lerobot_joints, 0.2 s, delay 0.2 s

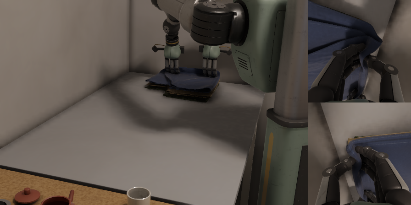R joints 104 -5 -127 56 -66 22 8, 677 -34 844, 15 -10 -98, -80 57 -18, 5, tips 0 -16 144, 23 -1 145, 0 7 148, -23 1 146. L joints 102 11 -128 54 -45 23 -65, 767 116 840, 28 -18 -94, 82 -47 34, 4, tips 0 17 143, 23 3 145, 0 -5 147, -23 1 144. Torso joints 642. Base. Camera -1022 703 1311, 91 -25 -32, -26 -97 3
{"right_j1.pos": 104.4, "right_j2.pos": -5.0, "right_j3.pos": -126.7, "right_j4.pos": 56.0, "right_j5.pos": -66.2, "right_j6.pos": 22.3, "right_j7.pos": 8.3, "right_grip.pos": 4, "right_thumb_x.pos": 0.0, "right_thumb_y.pos": -16.1, "right_thumb_z.pos": 143.7, "right_index_x.pos": 23.0, "right_index_y.pos": -1.1, "right_index_z.pos": 144.8, "right_middle_x.pos": 0.0, "right_middle_y.pos": 6.9, "right_middle_z.pos": 147.6, "right_ring_x.pos": -23.0, "right_ring_y.pos": 1.4, "right_ring_z.pos": 145.7, "left_j1.pos": 101.6, "left_j2.pos": 11.1, "left_j3.pos": -127.8, "left_j4.pos": 54.3, "left_j5.pos": -45.3, "left_j6.pos": 23.2, "left_j7.pos": -64.9, "left_grip.pos": 4, "left_thumb_x.pos": 0.0, "left_thumb_y.pos": 17.1, "left_thumb_z.pos": 143.0, "left_index_x.pos": 23.0, "left_index_y.pos": 3.3, "left_index_z.pos": 145.1, "left_middle_x.pos": 0.0, "left_middle_y.pos": -5.1, "left_middle_z.pos": 146.6, "left_ring_x.pos": -23.0, "left_ring_y.pos": 0.7, "left_ring_z.pos": 144.3, "t1.pos": 641.8, "forward.pos": 0.0, "left.pos": 0.0, "turn_left.pos": 0.0}

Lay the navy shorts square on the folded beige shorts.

{"right_j1.pos": 103.9, "right_j2.pos": -5.0, "right_j3.pos": -127.1, "right_j4.pos": 55.4, "right_j5.pos": -65.8, "right_j6.pos": 22.5, "right_j7.pos": 7.3, "right_grip.pos": 0, "right_thumb_x.pos": 0.0, "right_thumb_y.pos": 9.3, "right_thumb_z.pos": 130.5, "right_index_x.pos": 23.0, "right_index_y.pos": -11.1, "right_index_z.pos": 139.4, "right_middle_x.pos": 0.0, "right_middle_y.pos": -12.0, "right_middle_z.pos": 138.5, "right_ring_x.pos": -23.0, "right_ring_y.pos": -10.7, "right_ring_z.pos": 138.8, "left_j1.pos": 99.7, "left_j2.pos": 10.5, "left_j3.pos": -125.3, "left_j4.pos": 51.6, "left_j5.pos": -47.5, "left_j6.pos": 22.5, "left_j7.pos": -68.2, "left_grip.pos": 0, "left_thumb_x.pos": 0.0, "left_thumb_y.pos": -5.2, "left_thumb_z.pos": 132.0, "left_index_x.pos": 23.0, "left_index_y.pos": 14.2, "left_index_z.pos": 139.1, "left_middle_x.pos": 0.0, "left_middle_y.pos": 10.7, "left_middle_z.pos": 139.0, "left_ring_x.pos": -23.0, "left_ring_y.pos": 9.9, "left_ring_z.pos": 138.7, "t1.pos": 642.0, "forward.pos": 0.0, "left.pos": 0.0, "turn_left.pos": 0.0}
